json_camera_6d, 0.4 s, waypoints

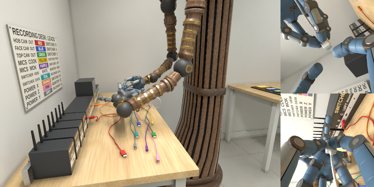R -113 -30 1180, -76 34 -55, 51 84 -20, 13, tips 0 -15 178, 19 -2 179, -1 17 178, -13 1 177. L -127 -2 1122, -16 -31 94, 15 93 33, 33, tips 0 27 163, 147 0 157, 0 -26 163, -146 0 157. Base. Camera 436, -3 -97 -25
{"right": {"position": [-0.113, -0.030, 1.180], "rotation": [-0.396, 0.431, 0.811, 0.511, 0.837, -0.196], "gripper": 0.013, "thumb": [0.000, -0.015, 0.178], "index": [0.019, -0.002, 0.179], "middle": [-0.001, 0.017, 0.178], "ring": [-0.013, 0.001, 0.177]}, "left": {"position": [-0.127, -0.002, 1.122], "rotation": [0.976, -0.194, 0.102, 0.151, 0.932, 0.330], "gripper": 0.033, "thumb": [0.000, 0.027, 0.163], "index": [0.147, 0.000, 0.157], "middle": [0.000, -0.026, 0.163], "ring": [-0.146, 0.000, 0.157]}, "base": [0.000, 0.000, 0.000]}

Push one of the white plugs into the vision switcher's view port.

{"right": {"position": [-0.113, -0.030, 1.180], "rotation": [-0.396, 0.431, 0.811, 0.511, 0.837, -0.195], "gripper": 0.000, "thumb": [0.001, -0.015, 0.178], "index": [0.012, 0.001, 0.175], "middle": [0.002, 0.013, 0.176], "ring": [-0.012, 0.000, 0.177]}, "left": {"position": [-0.129, -0.003, 1.128], "rotation": [0.975, -0.196, 0.107, 0.152, 0.932, 0.330], "gripper": 0.033, "thumb": [0.000, 0.027, 0.163], "index": [0.146, 0.000, 0.157], "middle": [0.000, -0.027, 0.163], "ring": [-0.146, 0.000, 0.158]}, "base": [0.000, 0.000, 0.000]}
